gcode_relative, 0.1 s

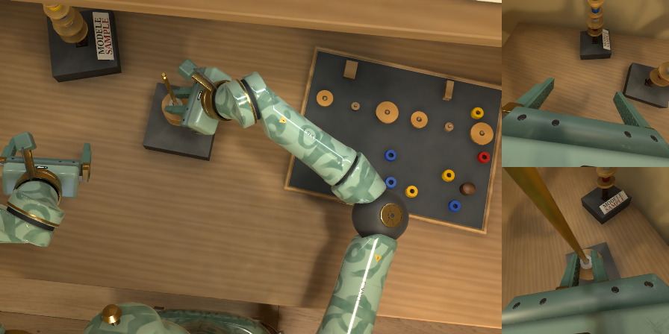R 628 54 155, 14 70 -70, 98 -20 0, 21. L 503 248 218, 64 24 -73, 8 -97 -24, 110. Base. Camera 323 -120 1154, 19 2 -98, 10 -100 0

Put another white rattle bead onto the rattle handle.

T1 G91 G1 X-0.3 Y0.0 Z-0.5 A0.0 B0.0 C0.0 S36.0
